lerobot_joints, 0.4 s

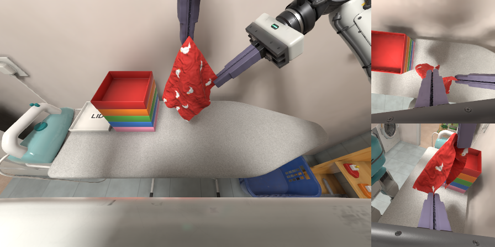R joints 75 46 -52 96 -59 87 130, 438 -91 1128, -15 73 -66, 97 22 2, 2. L joints 127 6 -89 74 -68 103 -96, 456 -2 1229, 21 5 -98, 25 -97 1, 2. Torso joints 383. Base. Head 0 55. Camera 142 0 1342, 57 0 -82, 0 -100 0
{"right_j1.pos": 75.0, "right_j2.pos": 45.7, "right_j3.pos": -51.7, "right_j4.pos": 95.7, "right_j5.pos": -59.4, "right_j6.pos": 87.4, "right_j7.pos": 130.2, "right_grip.pos": 1, "left_j1.pos": 127.3, "left_j2.pos": 6.3, "left_j3.pos": -89.1, "left_j4.pos": 73.6, "left_j5.pos": -67.9, "left_j6.pos": 102.7, "left_j7.pos": -96.3, "left_grip.pos": 2, "t1.pos": 383.4, "forward.pos": 0.0, "left.pos": 0.0, "turn_left.pos": 0.0, "pan.pos": 0.0, "tilt.pos": 54.9}

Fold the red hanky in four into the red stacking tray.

{"right_j1.pos": 79.8, "right_j2.pos": 44.4, "right_j3.pos": -54.2, "right_j4.pos": 94.9, "right_j5.pos": -63.0, "right_j6.pos": 90.5, "right_j7.pos": 134.8, "right_grip.pos": 0, "left_j1.pos": 126.4, "left_j2.pos": 4.9, "left_j3.pos": -91.6, "left_j4.pos": 69.2, "left_j5.pos": -65.9, "left_j6.pos": 104.7, "left_j7.pos": -83.5, "left_grip.pos": 0, "t1.pos": 383.5, "forward.pos": 0.2, "left.pos": 0.0, "turn_left.pos": 0.0, "pan.pos": 0.0, "tilt.pos": 54.9}
